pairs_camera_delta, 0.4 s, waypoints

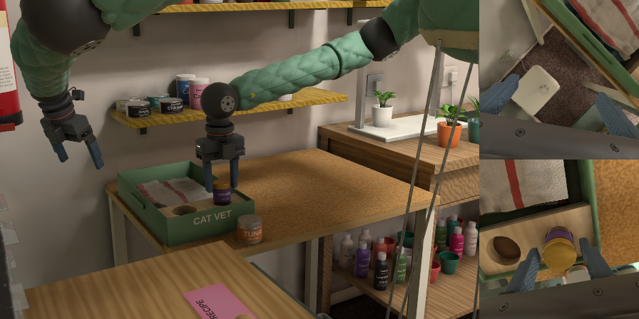R -45 62 1301, 2 96 30, 88 -15 44, 57. L -384 1 1280, 18 81 56, 87 14 -48, 110. Base. Camera 551, -1 -96 -30

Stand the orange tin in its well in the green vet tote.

R: position x=+3 y=-20 z=-10 | L: position x=+0 y=+0 z=+0 grip=+1 | base forward=+0 left=+0 turn_left=+0.0
